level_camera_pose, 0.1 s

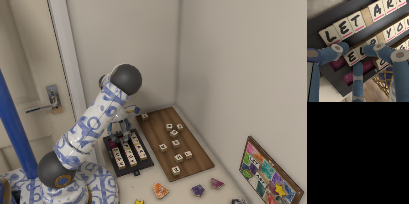R -137 898 888, 22 90 -37, -54 -21 -82, 30, tips 0 -25 147, 16 10 144, -22 13 147. Camera 934, -1 62 79, 100 1 0
R466724472522590463446479418030t500500500i500500500m500500500

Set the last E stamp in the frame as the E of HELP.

R465724472522590463446479418034t500499500i504502502
